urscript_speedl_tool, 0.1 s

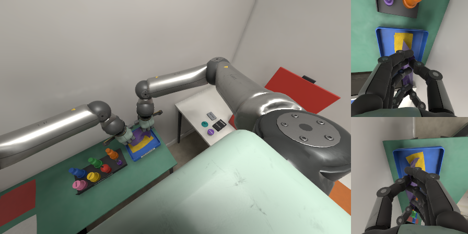R -177 638 380, -21 96 17, 55 26 -79, 0, tips 0 -7 145, 23 -1 145, 0 8 149, -23 -4 145. L -263 642 312, -9 96 25, -59 -25 77, 0, tips 0 7 145, 23 -1 145, 0 -9 148, -23 0 145. Base. Camera 808, 0 82 57, 100 0 0

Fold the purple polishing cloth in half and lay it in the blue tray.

speedl(in_tool([0.005, -0.026, 0.047, 0.00, 0.00, 0.00]), a=5) # right
rq_move(254) # right
set_thumb([0.000, 0.000, 0.000]) # right
set_index([0.000, 0.000, 0.000]) # right
set_middle([0.000, 0.000, 0.000]) # right
set_ring([0.000, 0.000, 0.000]) # right
speedl(in_tool([0.001, 0.024, 0.045, 0.00, 0.00, 0.00]), a=5) # left
rq_move(255) # left
set_thumb([0.000, 0.000, 0.000]) # left
set_index([0.000, 0.000, 0.000]) # left
set_middle([0.000, 0.000, 0.000]) # left
set_ring([0.000, 0.000, 0.000]) # left
set_base([0.000, 0.000, 0.00])
